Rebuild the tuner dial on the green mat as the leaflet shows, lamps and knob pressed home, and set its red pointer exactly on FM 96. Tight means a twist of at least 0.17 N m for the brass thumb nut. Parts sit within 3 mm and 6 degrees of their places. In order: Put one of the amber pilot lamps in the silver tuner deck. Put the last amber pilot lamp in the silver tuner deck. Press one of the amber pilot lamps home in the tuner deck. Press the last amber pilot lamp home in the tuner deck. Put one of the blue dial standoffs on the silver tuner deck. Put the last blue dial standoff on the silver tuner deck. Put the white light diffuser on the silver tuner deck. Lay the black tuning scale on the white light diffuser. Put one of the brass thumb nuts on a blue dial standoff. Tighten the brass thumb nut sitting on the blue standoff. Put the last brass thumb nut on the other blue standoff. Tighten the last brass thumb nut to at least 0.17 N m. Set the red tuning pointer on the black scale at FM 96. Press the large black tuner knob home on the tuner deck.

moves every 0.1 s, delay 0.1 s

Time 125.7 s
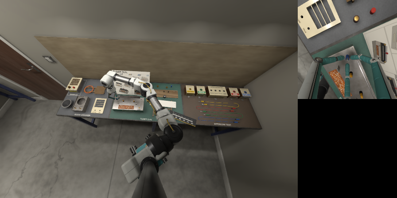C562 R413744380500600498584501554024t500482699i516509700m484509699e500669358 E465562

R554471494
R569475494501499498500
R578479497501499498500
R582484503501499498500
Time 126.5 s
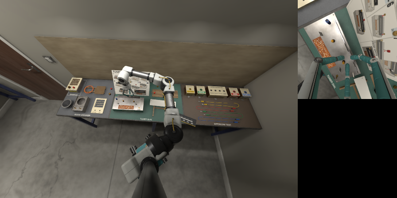C562 R458733384502600501583498556024t500482699i516509700m484509699e544665366 E465562

R584499524501499497500
R584499525501499497500
R583501526501499497500e566494481
R582504527502498498500e561494479
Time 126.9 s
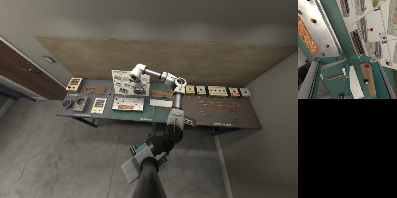C562 R485734393504600502582495557024t500482699i516509700m484509699e566664362 E465562

R581510528
R580515531502498498500
R579520533
R578523534502499498500
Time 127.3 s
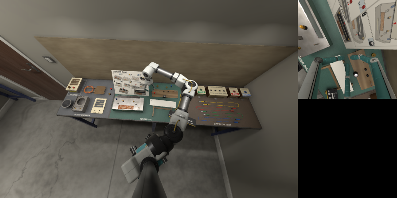C562 R510738403506600504581493559024t500482699i516509700m484509699e582663355 E465562

R577524534502499498500
R577524534502499498500
R578525534502498498500
R578525534502498498500
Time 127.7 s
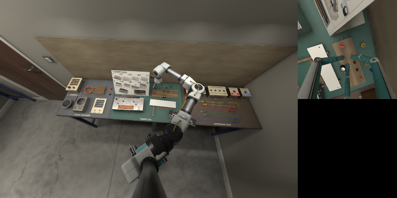C562 R534746415507600505580491560024t500482699i516509700m484509699e592664348 E465562

R578525534502498498500
R577524534502499498500
R577524534502499498500
R570523531503499498500
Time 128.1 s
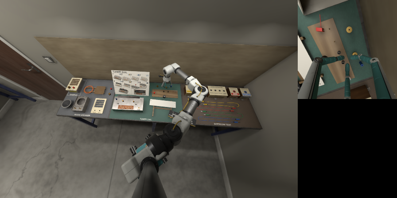C562 R558755426509599507579489561024t500482699i516509700m484509699e596665345 E465562

R561521526
R545518519502499498500
R528514511e493504505
R514510505
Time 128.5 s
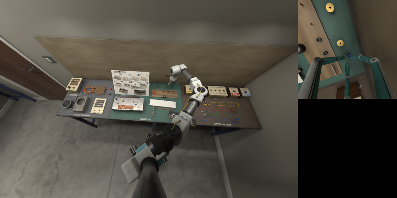C563 R575762434510599508578487561024t500482699i516509700m484509699e595667345 E465562

R505506501
R501503499
R500502498
hold
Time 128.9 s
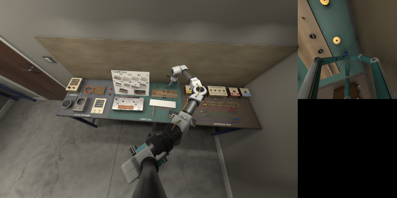C563 R576764435511599509578486561024t500482699i516509700m484509699e595667345 E465562

hold
hold
R499498498
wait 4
R498497498
hold
hold
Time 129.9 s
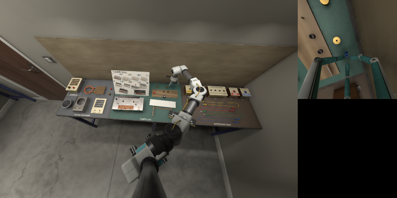C563 R576764435511599509578486561024t500482699i516509700m484509699e595667345 E465562

hold
hold
R496499500
R492501501501500500500
R490505502
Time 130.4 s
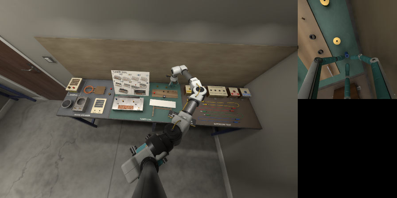C563 R575764435511599509578486561024t500482699i516509700m484509699e594667346 E465562

R491508501
R494509500
R496508499
hold
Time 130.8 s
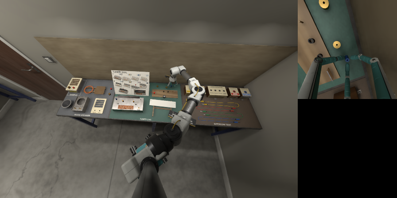C563 R573767436511599509578486561024t500482699i516509700m484509699e593669347 E465562

R499502498
hold
hold
hold
Rt500502500i497499500m502499500
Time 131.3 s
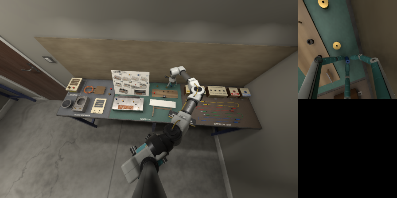C563 R573768436511599510578486561024t500482699i516509700m484509699e593669347 E465562

Rt500504500i495498500m504498500
Rt500504500
Rt500504500i496497500m503498500
Rt500504500i496497500m503498500
Rt500504500i496497500m503498500
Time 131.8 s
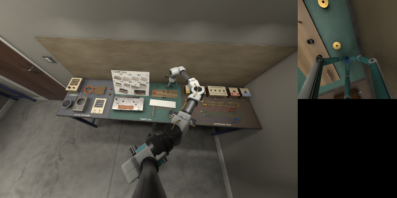C563 R573768436511599510578486561013t500487699i511506700m488507699e593669347 E465562

Rt500499500i499500500m499500500
Rt500504498i494497497m505497498
Rt500509496i488493494m511493495
Rt500511496i487492494m514493494
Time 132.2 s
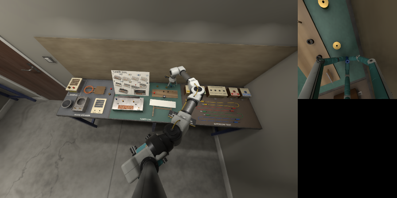C563 R573768436511599510578486561012t500488699i509506700m488506699e593669347 E465562

Rt500509497m513493495
Rm513493495
Rt500509497
Ri487492495m513493495
hold
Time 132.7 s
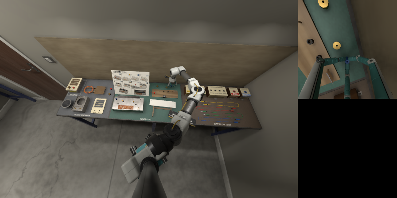C563 R573768436511599510578486561009t500489698i508505699m490506699e593669347 E465562

Rt500510497m514492495
hold
Rt500511497i486492494
R500497498m515492494
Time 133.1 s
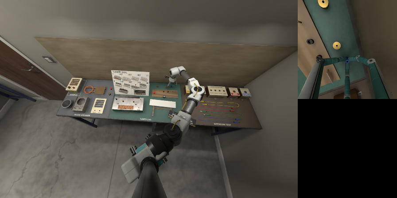C563 R573768436511599510578486561009t500489698i508505699m490506699e593669347 E465562

R499495498
R497491497
R492488494
R480484487500501501500
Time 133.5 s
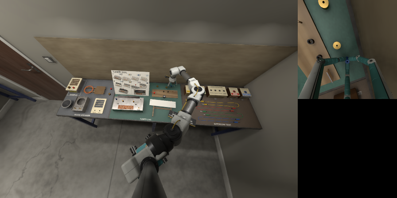C563 R572767436511599509578486561009t500490699i508505699m490506699e593668347 E465562

R467482478500502501500
R452479469500503500500
R440478461500503500500
R432477456499504500500
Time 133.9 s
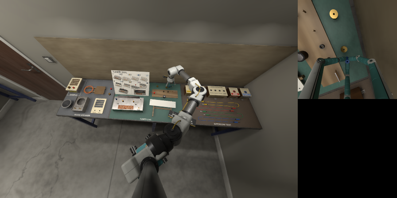C563 R562762429510599510579486560009t500490699i508505699m490506699e595666345 E465562

R428477454499504500500
R427476454499504500500
R427477454500504500500e486497511
R427477453500504500500
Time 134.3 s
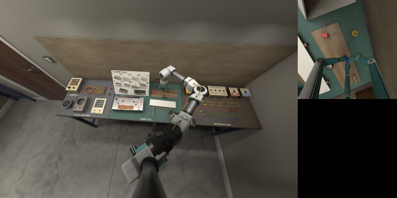C563 R539755415511599509581486556009t500490699i508505699m490506699e593665347 E465562

R428477453500505500500
R427476453499505500500
R427476453499505500500
R427477453499504500500
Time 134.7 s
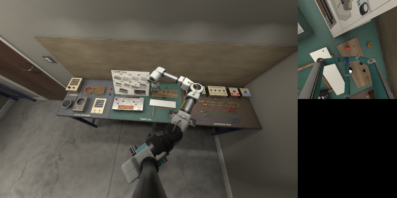C563 R517748401511599509584486552009t500490699i508505699m490506699e584665353 E465562

R428477454499504500500e457501522
R429477455500504500500e452498522
R432478456500504500500
R441483461500503500500
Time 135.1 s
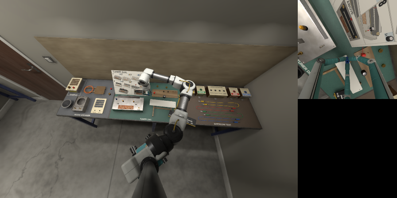C563 R494741387512599508586486548009t500490699i508505699m490506699e569665360 E465562

R454487469499503500500
R470494480
R483499488
R493503494
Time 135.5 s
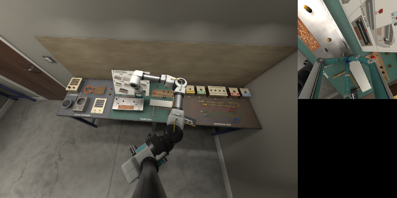C562 R481737378512599507588486546009t500490699i508505699m490506699e560665364 E465562

R497504497
hold
R500501498
R500500498
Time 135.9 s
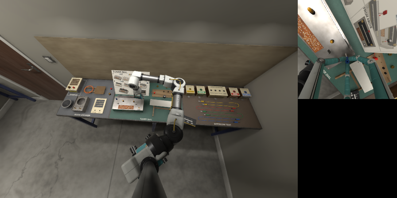C562 R480739377512599506588486546009t500490699i508505699m490506699e559666364 E465562

hold
R500499499501500500500
hold
hold
hold
